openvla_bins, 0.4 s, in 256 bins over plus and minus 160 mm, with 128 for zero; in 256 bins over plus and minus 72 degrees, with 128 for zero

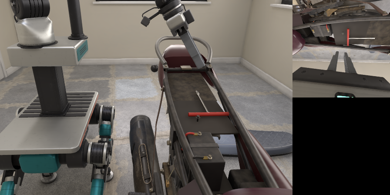R 169 -111 717, 52 81 28, 18 -42 89, 23. Camera 1145, 0 -90 -43

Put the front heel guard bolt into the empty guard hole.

128 160 143 128 128 128 46
